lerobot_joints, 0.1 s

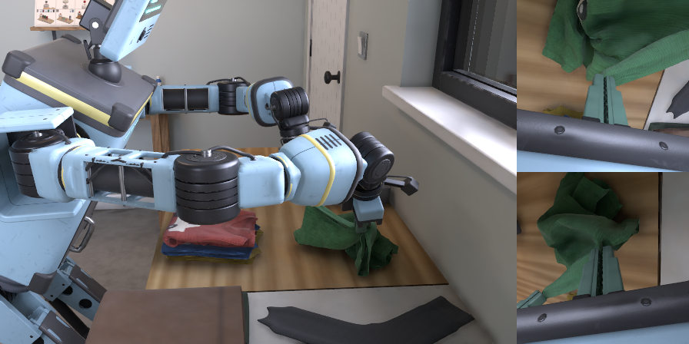R joints 124 33 -96 66 -65 69 -155, 663 -171 123, 10 46 -88, 8 -89 -45, 3. L joints 117 13 -80 85 -100 84 -109, 571 -20 138, 20 -21 -96, -2 -98 21, 2. Torso joints 367. Base. Camera 415 -1096 602, 4 93 -36, 100 -4 0
{"right_j1.pos": 123.8, "right_j2.pos": 32.8, "right_j3.pos": -95.8, "right_j4.pos": 65.7, "right_j5.pos": -64.8, "right_j6.pos": 68.6, "right_j7.pos": -154.7, "right_grip.pos": 3, "left_j1.pos": 117.5, "left_j2.pos": 13.3, "left_j3.pos": -80.0, "left_j4.pos": 84.6, "left_j5.pos": -100.1, "left_j6.pos": 83.9, "left_j7.pos": -109.1, "left_grip.pos": 2, "t1.pos": 367.5, "forward.pos": 0.0, "left.pos": 0.0, "turn_left.pos": 0.0}

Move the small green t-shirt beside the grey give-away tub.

{"right_j1.pos": 124.0, "right_j2.pos": 34.6, "right_j3.pos": -96.4, "right_j4.pos": 70.1, "right_j5.pos": -66.0, "right_j6.pos": 67.4, "right_j7.pos": -152.3, "right_grip.pos": 1, "left_j1.pos": 116.9, "left_j2.pos": 14.3, "left_j3.pos": -79.6, "left_j4.pos": 85.7, "left_j5.pos": -100.0, "left_j6.pos": 83.1, "left_j7.pos": -109.5, "left_grip.pos": 0, "t1.pos": 367.4, "forward.pos": 0.0, "left.pos": 0.0, "turn_left.pos": 0.0}
